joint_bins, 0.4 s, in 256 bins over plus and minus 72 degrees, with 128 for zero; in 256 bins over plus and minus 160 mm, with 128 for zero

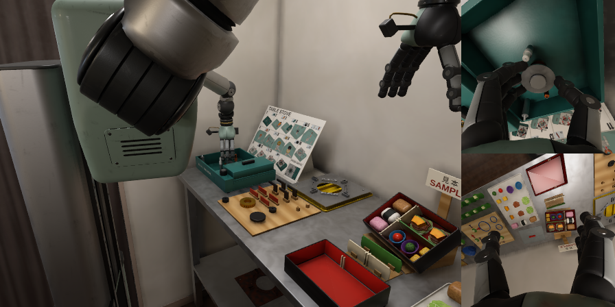R joints 140 13 -127 88 -71 49 67, 550 -103 1334, 0 0 -100, 0 100 0, 126, tips 0 -75 145, 23 74 147, 0 74 147, -23 74 147. L joints 74 84 -108 60 -59 15 -32, 339 737 935, 1 -1 -100, 22 98 -1, 51, tips 0 35 145, 23 -25 146, 0 -34 146, -23 -26 147. Torso joints 888. Base. Camera 99 -581 1432, 18 92 -34, 98 -20 -3

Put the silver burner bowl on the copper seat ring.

128 128 128 128 128 128 128 255 128 128 128 128 128 128 128 128 128 128 128 128 126 127 127 127 130 129 129 75 128 128 128 128 128 128 128 128 128 128 128 128 128 128 128 128
